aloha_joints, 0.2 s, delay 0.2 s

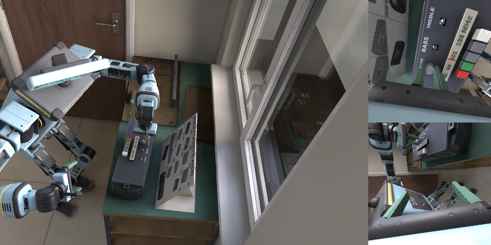R joints 108 89 -67 110 149 -80 -3, 394 -327 233, -5 85 -52, 37 -47 -80, 108. L joints 126 17 -86 87 -87 95 -4, 537 45 131, 1 0 -100, -96 -27 -1, 21. Torso joints 336. Base. Camera 939 -900 1461, -15 65 -75, 92 36 13
[2.192, 0.301, -1.505, 1.516, -1.522, 1.656, -0.075, 0.19, 1.884, 1.558, -1.162, 1.919, 2.597, -1.396, -0.052, 0.98, 0.336, 0.000, 0.000, 0.000]

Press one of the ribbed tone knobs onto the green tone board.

[2.194, 0.301, -1.504, 1.516, -1.520, 1.659, -0.074, 0.33, 1.883, 1.558, -1.162, 1.919, 2.596, -1.396, -0.052, 0.98, 0.336, 0.000, 0.000, 0.000]
